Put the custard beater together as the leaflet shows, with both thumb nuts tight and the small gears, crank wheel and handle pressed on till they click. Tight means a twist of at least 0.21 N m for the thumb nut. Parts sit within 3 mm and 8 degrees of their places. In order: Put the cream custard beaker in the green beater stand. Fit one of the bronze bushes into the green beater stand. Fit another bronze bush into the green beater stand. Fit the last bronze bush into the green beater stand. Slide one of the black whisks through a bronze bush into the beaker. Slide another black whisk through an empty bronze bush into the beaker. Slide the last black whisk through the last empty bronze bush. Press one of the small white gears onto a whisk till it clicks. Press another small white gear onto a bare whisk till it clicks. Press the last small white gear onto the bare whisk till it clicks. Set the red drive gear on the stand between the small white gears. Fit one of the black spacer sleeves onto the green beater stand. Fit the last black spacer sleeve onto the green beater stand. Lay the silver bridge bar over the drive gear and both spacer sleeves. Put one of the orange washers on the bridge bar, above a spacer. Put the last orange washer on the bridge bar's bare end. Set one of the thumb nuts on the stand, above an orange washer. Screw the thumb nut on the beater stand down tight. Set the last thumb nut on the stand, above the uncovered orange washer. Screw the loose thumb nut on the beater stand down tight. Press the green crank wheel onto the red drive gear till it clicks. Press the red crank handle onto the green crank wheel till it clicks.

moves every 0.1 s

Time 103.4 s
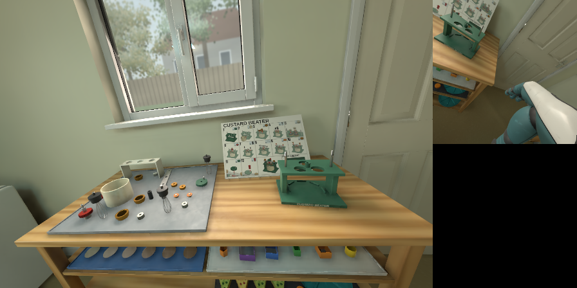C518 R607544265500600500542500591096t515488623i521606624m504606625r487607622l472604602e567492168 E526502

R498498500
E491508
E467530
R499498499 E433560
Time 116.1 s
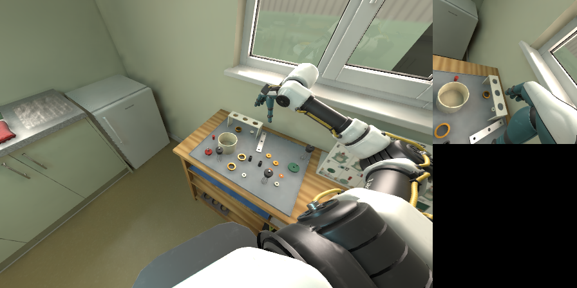C549 R547598386499600504471496596096t515488623i521606624m504606625r487607622l472604602e601572297 E475548

R497533497498505499500
R496530496499505499500
R496526496499505499500
R496522495499504500500
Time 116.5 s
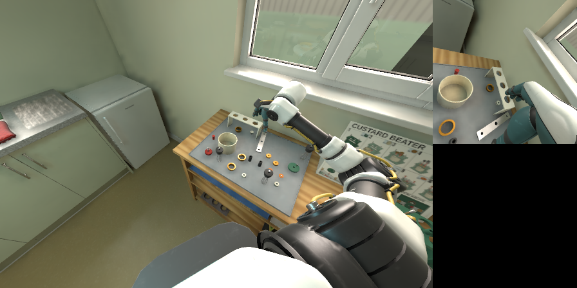C549 R546610384500600502477498597096t515488623i521606624m504606625r487607622l472604602e595587296 E475548

R497517496499503500500
R498514496499503500500
R498510497499502500500
R498506497499501500500
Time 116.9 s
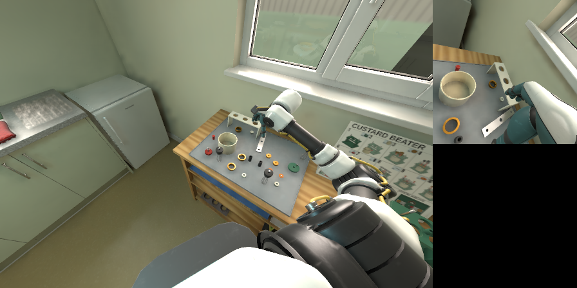C549 R546617383499600500482500598096t515488623i521606624m504606625r487607622l472604602e593592294 E475548

hold
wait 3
R498498500
R497497500
R497497499
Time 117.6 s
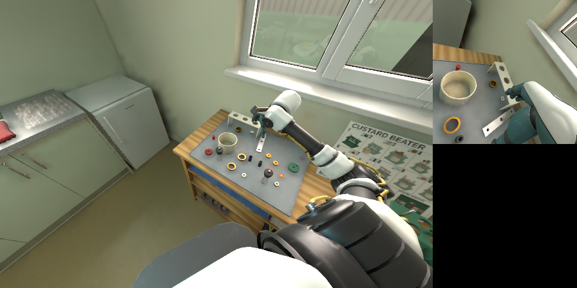C549 R546617383499600500482500598096t515488623i521606624m504606625r487607622l472604602e592593294 E475548

hold
hold
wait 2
Ri501500500r500494501l500499500
Ri502500500m501500500r500467498l502482507
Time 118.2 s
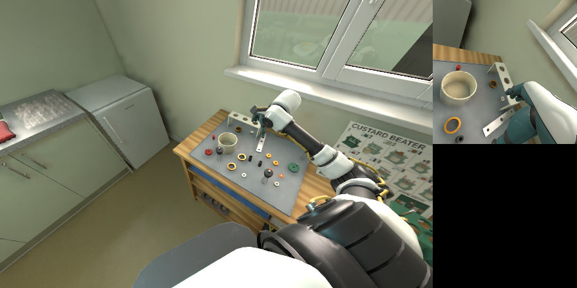C549 R545617383499600500482500598096t515488623i521606624m504606625r488606622l472604602e592593294 E475548

Rm502500500r502438474l505451500
Ri502500500r502445453l507438474
Rr503469452l505456455
Rr501493472l503484459
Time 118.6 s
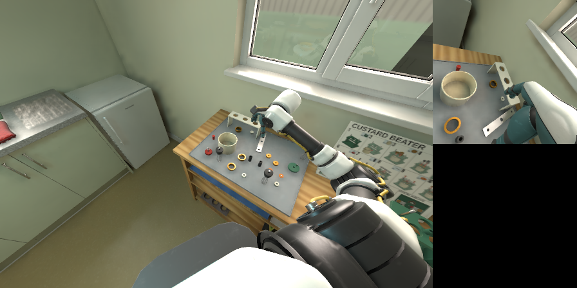C549 R545617383499600500482500598096t515488623i524605624m506606625r490541579l478539581e592593294 E475548

Rr500499491l500499480
Rr500500498
R495501500502500500500t500510501i500486501m500489500r500501496l501501498
R486507499506500500500t500512501i500485501m500488500
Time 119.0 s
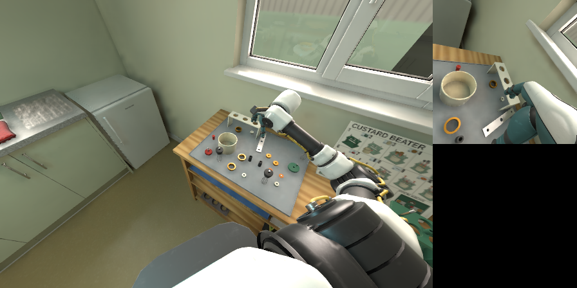C549 R545617383499600501482499598096t515490624i524602625m506604625r490540569l478539561e592594294 E475548

R477514497510500501500t500513501i500487500m500488500
R469520496514500503500t500512500i500489500m500488500
R464523496516500503500t500513500i500488500m500488500
R462525495518500503500t500512500i500488500m500488500
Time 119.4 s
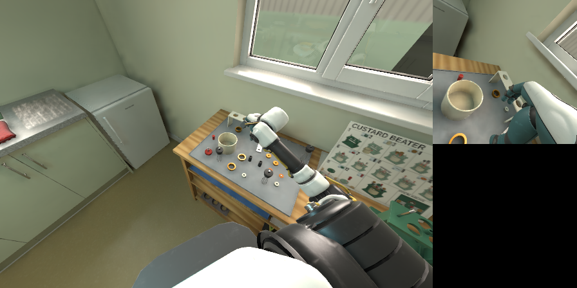C549 R533625382496598519482481596063t515507624i524583626m506587625r490540567l479539560e578613286 E475548

R462525496518500503500t500511500i500488500m500488500
R463526496517500503500t500510500i500488500m500488500
R466525496516500503500t500510500i500495500m500488500
R473524496515500502500t500509500i500494500m501495500
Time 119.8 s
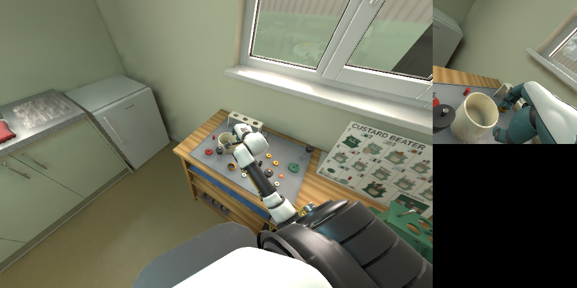C549 R519635382492590542484457589036t515520624i524570626m506572625r490540567l479539560e555630271 E475548

R482521497511499502500t500503500m501495500
R491518498507499501500t500503500m500497500
R497513499t500503499i500498499m500497499l500500499
Rt501511497i499495498m499495498r500500498l500500498
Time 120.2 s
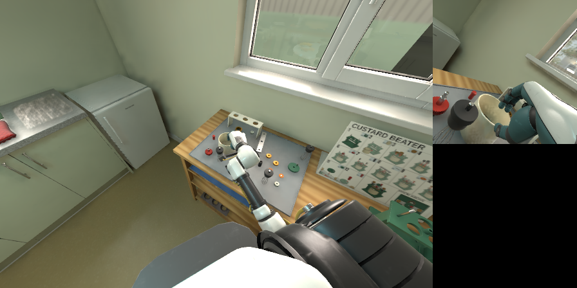C549 R514643382491585552483447583026t515525624i524566625m506567625r490540566l479539560e549633263 E475548

Rt500502500i500499500m500498500r500500499l500499500
Rt500507499i499497500m500496499r500500498l500500499
Rt501510497i499495499m500495498r500500497l500500497
R499500500t500497501i500503501m500502501r500500501l500500501
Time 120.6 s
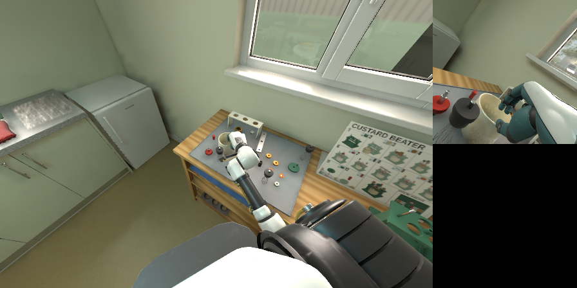C549 R514643382490585552484447583012t516534623i523562625m506562624r490540564l478539558e549633263 E475548

R499507501i501505501l500500502
R499514502r500500502l500500502
R498519501r500500501
R498520500l501500500
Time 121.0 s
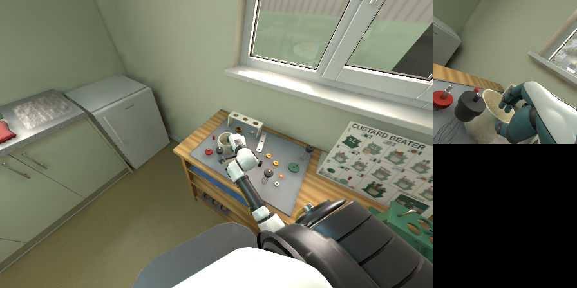C549 R514649382490585552484447583023t515528624i524566626m506566626r490540566l478539559e548633262 E475548

R499517499
R500512499
R500506500
R499501500
